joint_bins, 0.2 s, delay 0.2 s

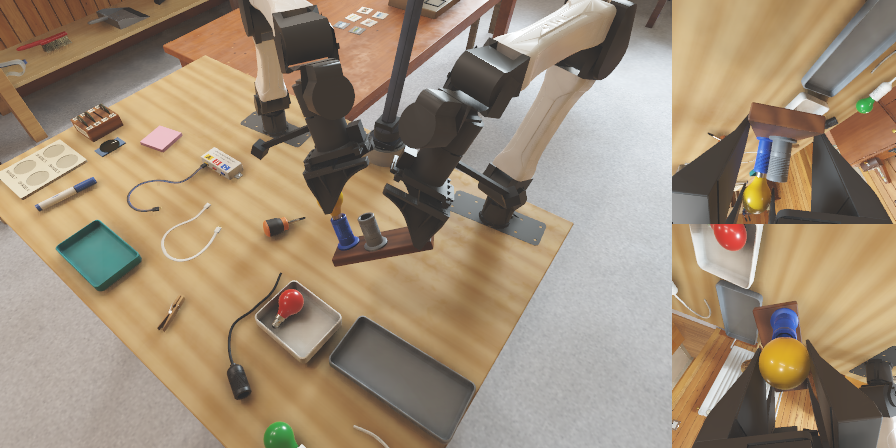R joints 53 23 67 62 81 -60, 345 68 182, 15 47 -87, -87 -35 -34, 44. L joints 22 -22 116 58 85 -51, 308 223 162, 40 -25 -88, 89 32 32, 63. Camera 733 351 696, -53 -37 -77, -54 84 -3

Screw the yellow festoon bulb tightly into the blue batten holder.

120 139 109 139 124 211 138 128 128 128 128 128 128 182
